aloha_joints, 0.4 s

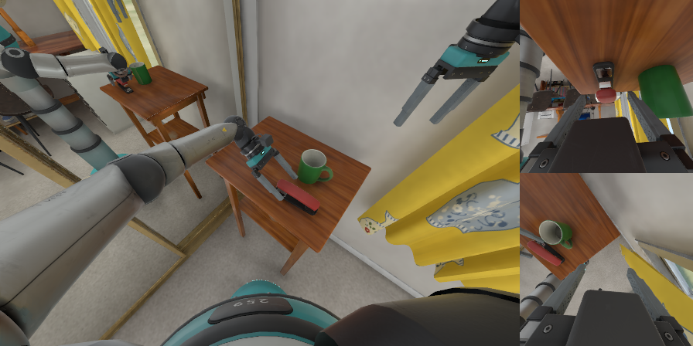R joints -29 120 20 90 116 -79 10, 385 -406 1165, 0 0 -100, 0 -100 0, 80. L joints 59 7 -75 53 -67 80 -96, 362 -118 961, -50 -62 -61, 77 -64 1, 80. Torso joints 367. Camera 84 -8 1408, 60 -6 -80, -10 -99 0
[1.024, 0.124, -1.307, 0.921, -1.176, 1.389, -1.684, 1.00, -0.506, 2.093, 0.355, 1.564, 2.033, -1.383, 0.171, 1.00, 0.367]

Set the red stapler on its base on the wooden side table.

[1.131, 0.209, -1.257, 1.029, -1.125, 1.481, -1.580, 1.00, -0.506, 2.093, 0.355, 1.563, 2.033, -1.382, 0.171, 1.00, 0.367]
